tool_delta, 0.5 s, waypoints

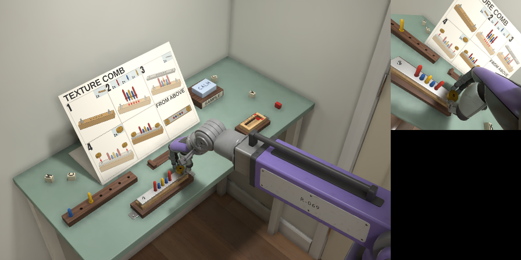R -42 969 884, 1 100 -2, -66 2 75, 21, tips 14 29 121, 23 66 122, 7 64 123, -8 29 69, -16 30 60. Base. Camera 1030, 0 68 74, 100 0 0

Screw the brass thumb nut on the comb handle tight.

R501501500499500612486t503511497i500496499m499494498r500499496l500501497 B500500500
